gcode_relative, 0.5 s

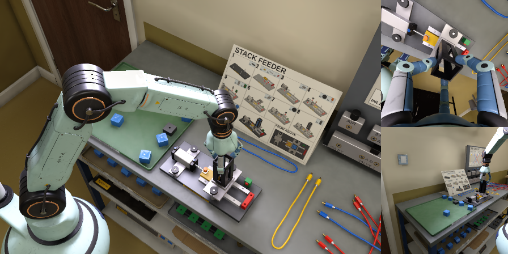R 397 -334 1087, 4 -6 -100, -5 -100 6, 46, tips 0 -26 145, 29 16 146, -29 17 147. Base. Camera -181 -621 2104, 49 35 -80, 57 -82 -1

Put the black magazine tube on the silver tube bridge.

G91 G1 X5.1 Y-4.9 Z-7.0 A1.8 B1.9 C0.0 S30.3
